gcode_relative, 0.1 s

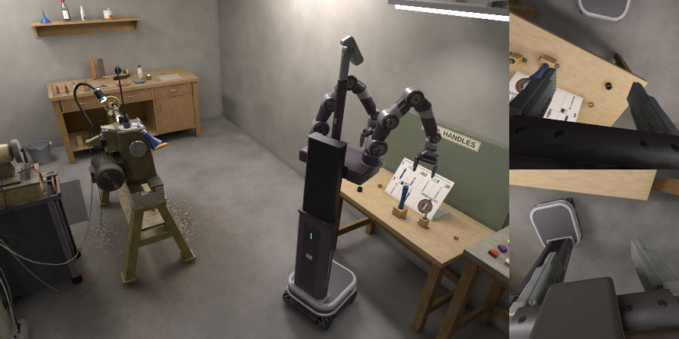R 266 -407 499, 0 0 -100, 0 -100 0, 94. L 285 -44 524, 0 0 -100, 0 100 0, 94. Base. Camera -1688 -971 1524, 62 61 -49, 70 -71 0

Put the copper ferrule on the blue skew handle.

T1 G91 G1 X-0.3 Y0.3 Z0.2
T2 G91 G1 X-0.3 Y0.3 Z0.1
M100 (base) 26.3 -12.0 -2.3
